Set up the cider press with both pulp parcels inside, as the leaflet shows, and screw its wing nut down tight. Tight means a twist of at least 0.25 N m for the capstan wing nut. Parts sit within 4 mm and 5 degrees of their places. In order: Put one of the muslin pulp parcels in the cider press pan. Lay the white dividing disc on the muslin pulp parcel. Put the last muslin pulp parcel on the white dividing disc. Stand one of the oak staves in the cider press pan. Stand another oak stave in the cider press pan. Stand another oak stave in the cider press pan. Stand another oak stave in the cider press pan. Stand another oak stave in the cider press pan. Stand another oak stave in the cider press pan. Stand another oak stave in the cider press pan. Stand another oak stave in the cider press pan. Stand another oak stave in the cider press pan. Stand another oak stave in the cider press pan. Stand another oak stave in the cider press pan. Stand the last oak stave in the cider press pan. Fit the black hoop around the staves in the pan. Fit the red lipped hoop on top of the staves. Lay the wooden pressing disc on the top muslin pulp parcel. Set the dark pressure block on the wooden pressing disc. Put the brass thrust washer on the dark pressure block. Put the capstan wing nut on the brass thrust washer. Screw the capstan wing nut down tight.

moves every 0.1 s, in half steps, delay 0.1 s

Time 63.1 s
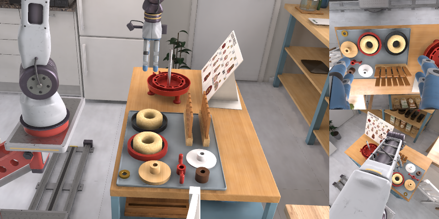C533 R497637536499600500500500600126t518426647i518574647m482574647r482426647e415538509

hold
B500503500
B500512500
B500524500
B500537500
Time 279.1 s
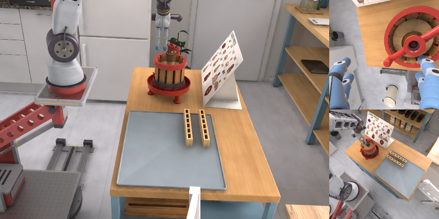C533 R508653642502594534493534406126t518427647i518573647m482574647r482427647e433542594

R499500549
R511500562
R537500566
R559502558
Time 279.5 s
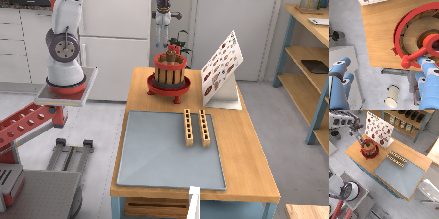C533 R509653652502594533493533406126t518427647i518575646m482574647r482427647e434543597

R580502536
R588502508i500497501
R586500472
R571500446
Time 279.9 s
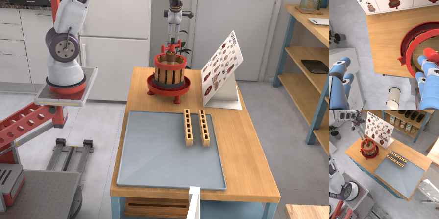C533 R525654657502594533493533406126t518427647i518573646m482574647r482427647e446549603

R546500424
R519500414i500501500
R485502413
R456502421
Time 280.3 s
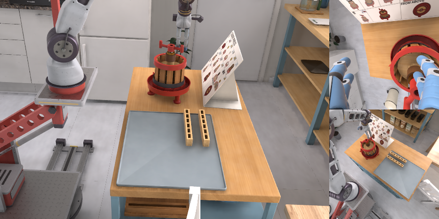C533 R532654640502594534493534406126t518427647i518573647m482570648r482427647e451550596

R431502443m500504498
R417500469m500503498
R411500503m500503498
R417500531
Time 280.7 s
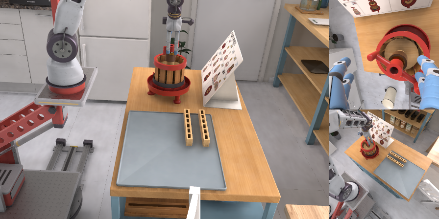C533 R517654633502594534493534406126t518427647i518573647m482574646r482427647e438544592

R435502561
R458502579
R491502588m500498501
R518502586m500497502
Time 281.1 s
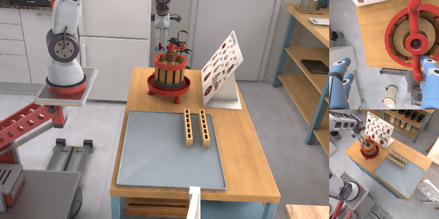C533 R508654647502594533493533406126t518427647i518576646m482575645r482427647e434543596

R549502574
R572500555i500496501
R587500522i500496501
R588502493
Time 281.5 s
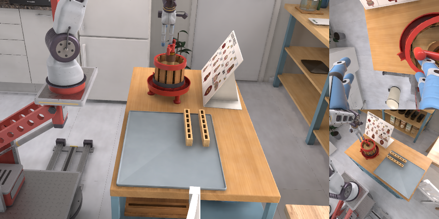C533 R520654658502594533493533406126t518427647i518573647m482573647r482427647e445548603

R579502460
R563502438
R535500418i500501500
R508500412
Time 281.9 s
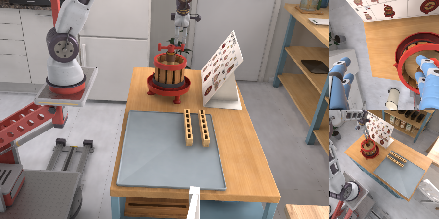C533 R533655649502594534493534406126t518427647i518571647m482573647r482427647e452551601

R472500416i500502500
R446502429i500501500m500505498
R422500454
R414502481m500504498
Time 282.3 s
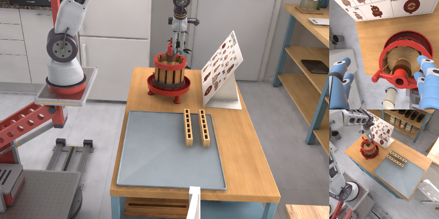C533 R526655634502594534493534406126t518427647i518573647m482572647r482427647e447548594

R415502516
R425502543
R447500562
R471500565m500498501
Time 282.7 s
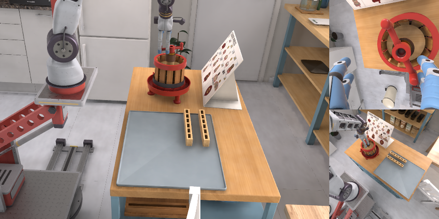C533 R509655639502594534493534406126t518427647i518573647m482576645r482427647e434543593

R493502558
R503496544m500497501
R505472524
R503448507500496498500t500501500i500499500m500497501r500502500
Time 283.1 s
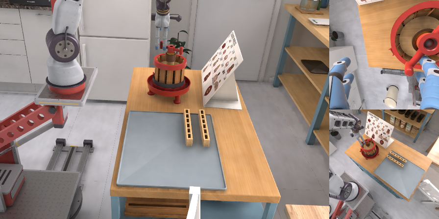C533 R508655648502594533493533406126t518427647i518575646m482574646r482427647e434543596

R503446497496476491500t500505500m500495500r500505500
R506460491489454485500t500508500i500501500m500492500r500508500
R510476484485436482500t500510500m500490500r500510500
R516484473486430480500t500509500m500489500r500510500
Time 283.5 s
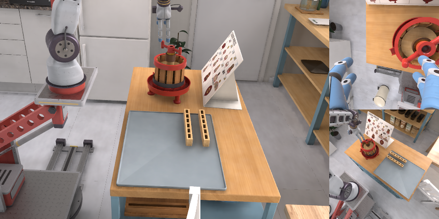C533 R509645647502596528522527406124t518435647i518575646m482565647r482436647e431542595

R520492464485426482500t500507500m500489500r500511500
R521494460485426484500t500506500m500489500r500511500
R521498460485426484500t500505500m500489500r500511500
R521498462485426486500t500505500m500495500r500504500
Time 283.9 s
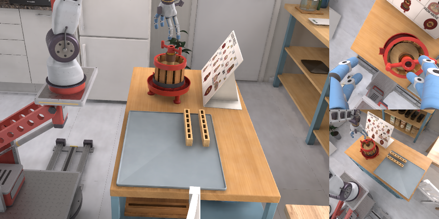C533 R513643640501598521563516424116t518443647i518575646m482553647r482447647e432542595

R521500462484424488500t500505500m500495500r500504500
R520502466484424490500t500505500m500496500r500504500
R517508471485424493500t500506500
R513516476485426495500t500506500m500498500
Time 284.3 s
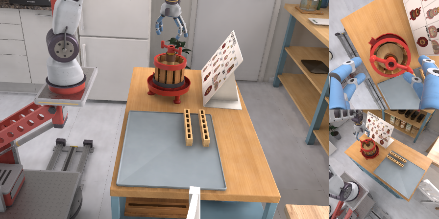C533 R517643632500599511594504466109t518449647i518575647m482547647r482453647e435543595

R510522482487428495500t500502500i500485504m500487499r500512499
R507526489486432497500t500493500i500498500m500499500r500501500
R503526497490448498500t500496499i500497499m500502500r500498500
R502520500492464498500t500500499i500499498
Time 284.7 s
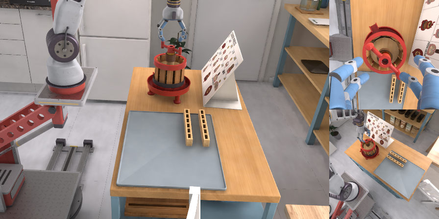C533 R519648628499600502599500514103t518449647i518568648m482541647r482459647e439545597

R500510500496482499500i500493499
Rt500504500i500490500
Rt500504501i500490500
Rt500503500i500489500
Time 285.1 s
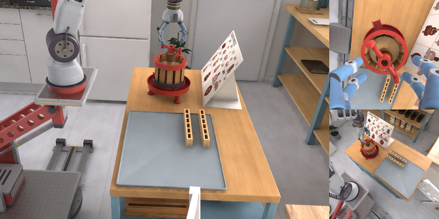C533 R519650628500600499597500526090t518453647i518559647m482545647r482455647e440545598

Ri500489500
Ri500489500
Rt500511500i500482500m500479498r500521498
R500502500t500498500i500501500m500501500r500499500
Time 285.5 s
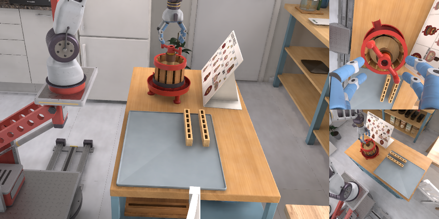C533 R519650628500600499597500525077t518455646i518547647m482545647r482455647e440545598

R500518500t500498500i500501500m500504500r500496500
R500538498t500501500i500499499m500505500r500495500
R500552498500508500500t500501500i500498499m500503500r500498500
R500550500500516500500t500498500i500501500m500503500r500498500
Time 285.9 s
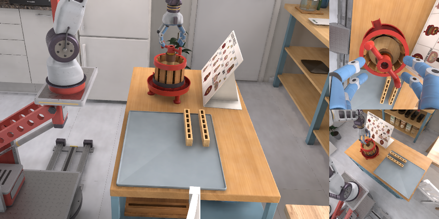C533 R519655628500600499597500525070t518458647i518543647m482542646r482458647e442546598

R500534500500526500500t500496500i500503500
R500514500500532500500r500497500
R500502500500542500500m500501500
R500500500500552500500
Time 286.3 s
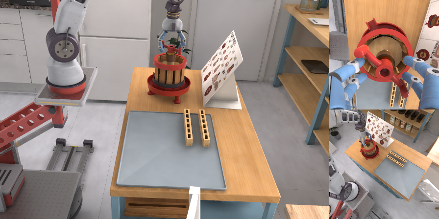C533 R519661628500600499600501502075t518455647i518545647m482545647r482455647e445548600

R500500500500558500500
R500498500500558500500
R500500500500558500500
R500500500500558500500
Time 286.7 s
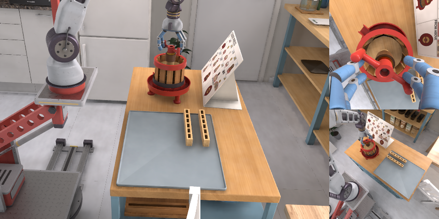C533 R519661628499600499593500462075t518454647i518546647m482546647r482455647e445548600

R500500500500558498500
R500500500500558498500m500499500
R498500500500558500500
R500500500500556500500
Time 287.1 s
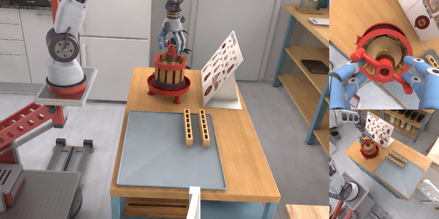C533 R519661628500600499574500432075t518454647i518546647m482546647r482455647e445547600

R500500500500550500500
R500500500500544500500
R500500500500542500500
R498498500500540500500
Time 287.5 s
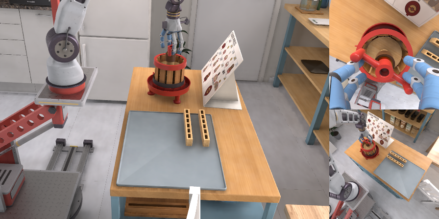C533 R519661628500600499547500412075t518454647i518546647m482546647r482455647e445548600

R498498500500540500500
R498500500500540500500m500498500
R500500500500540500500
R500500500500540500500
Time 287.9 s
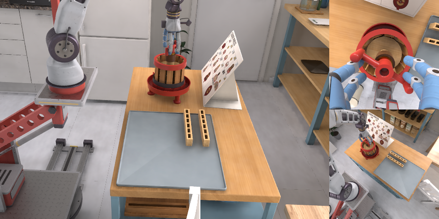C533 R519661628500600499517500402076t518454647i518546647m482546647r482455647e445548600

R498500500500528500500
hold
Rt501502500m500497500
Rm500496500
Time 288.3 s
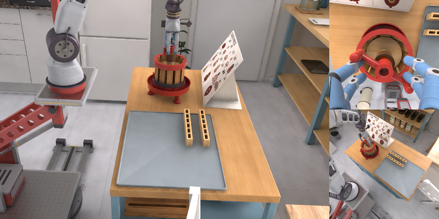C533 R519661628500600500506500400076t518453647i518546647m482547647r482455647e445547600

hold
R500498500500496500500
R500496500500480502500t501503500
R500484500500474502500
R500460500500484500500t500501500m500497499
R500436500t499496500i500503500m500503500r500497500
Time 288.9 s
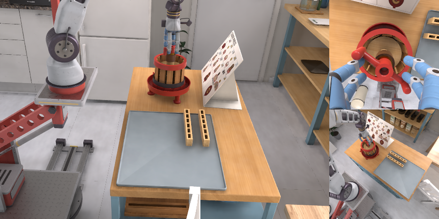C533 R519660628499600499517499401074t519456647i518546647m482544647r482455647e445547599

R498424500t499492500i500506500m500509500r500493500
R496418489500498500500t500489500i500510500m500512500r500490500
R487412468500494500500t500489500i500511500m500513500r500489500
R477422437500488502500t500489500i500512500m500512500r500489500
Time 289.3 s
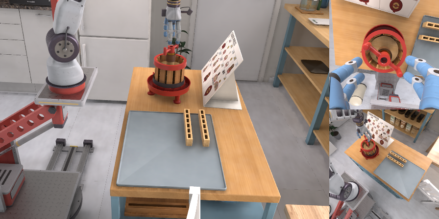C533 R519645628500600500519500402086t518449647i518551647m482550647r482449647e438544597

R465450408500482502500t500492500m500509500r500492500
R459478388500480500500
R453490379500478500500
R455492381498478500500
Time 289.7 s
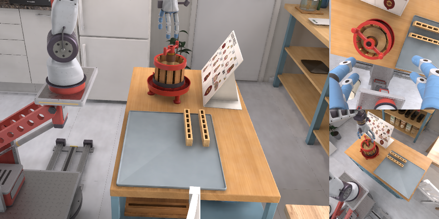C533 R513634611500600500530500405109t518437647i518562647m482562647r482438647e426540589

R456494384498478502500
R462494397498480502500
R470496422498486502500
R480498451498492500500
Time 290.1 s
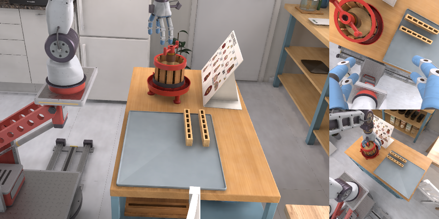C533 R504633588500600500544501410110t519437647i518563647m482563647r482438647e415538584

hold
R499500494
hold
R500500500
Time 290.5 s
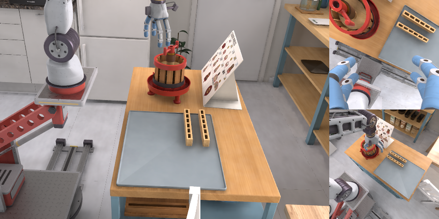C533 R501632582500600500547500412110t519437647i518563647m482563647r482438647e412538583

hold
hold
hold
hold
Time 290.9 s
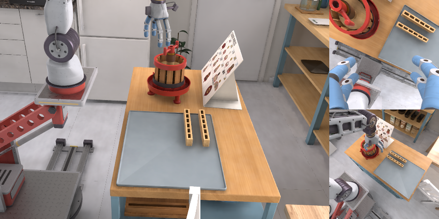C533 R501632582500600500547500412110t519437647i518563647m482563647r482438647e413538583

hold
hold
hold
hold
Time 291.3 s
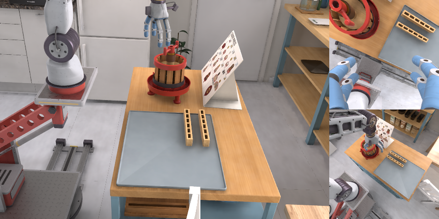C533 R501632582500600500547500412110t519437647i518563647m482563647r482438647e413538583

done
